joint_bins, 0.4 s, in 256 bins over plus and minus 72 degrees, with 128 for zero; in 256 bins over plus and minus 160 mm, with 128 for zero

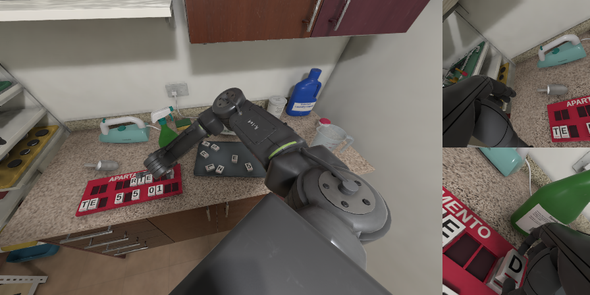R joints 86 25 -119 97 45 -74 119, 544 -117 953, -1 0 -100, 88 -48 0, 23, tips 14 15 91, 14 63 92, 5 38 53, -9 36 47, -18 35 43. L joints 132 43 -115 105 88 -68 62, 547 167 1295, 0 0 -100, -100 0 0, 81, tips 13 10 103, 18 -89 104, 3 -90 105, -11 -90 102, -24 -88 86. Torso joints 856. Base. Head -41 48. Camera 115 -50 1524, 50 -44 -75, -66 -75 0

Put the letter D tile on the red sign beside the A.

126 123 129 122 129 128 127 23 128 128 128 128 128 128 128 128 128 128 128 128 128 128 128 128 128 128 128 128 128 128 255 128 128 128 128 128 128 128 128 128 128 128 128 128 128 128 127 128 128 128 128 128
